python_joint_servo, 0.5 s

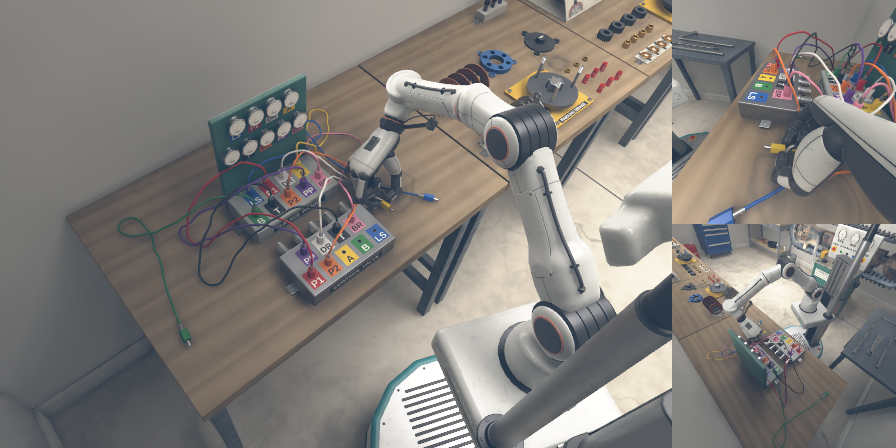R joints -7 48 75 -111 -109 117, 543 175 -1, -46 -11 -88, -24 97 0, 4, tips 25 46 153, 26 82 156, 9 62 101, -14 58 90, -30 56 81. Torso joints 462. Base. Camera -175 574 1059, 54 -21 -82, -30 -95 5
arm.servo_j([-0.119, 0.832, 1.316, -1.946, -1.896, 2.039])
arm.gripper.move(0.004)
arm.move_thumb(0.025, 0.046, 0.153)
arm.move_index(0.026, 0.082, 0.156)
arm.move_middle(0.009, 0.062, 0.101)
arm.move_ring(-0.014, 0.058, 0.090)
arm.move_little(-0.030, 0.056, 0.081)
torso.move(0.462)
base.move(0.000, 0.000, 0.000)

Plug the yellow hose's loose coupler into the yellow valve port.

arm.servo_j([-0.120, 0.836, 1.315, -1.945, -1.897, 2.041])
arm.gripper.move(0.017)
arm.move_thumb(0.024, 0.038, 0.155)
arm.move_index(0.024, 0.094, 0.156)
arm.move_middle(0.009, 0.062, 0.104)
arm.move_ring(-0.014, 0.058, 0.093)
arm.move_little(-0.030, 0.056, 0.083)
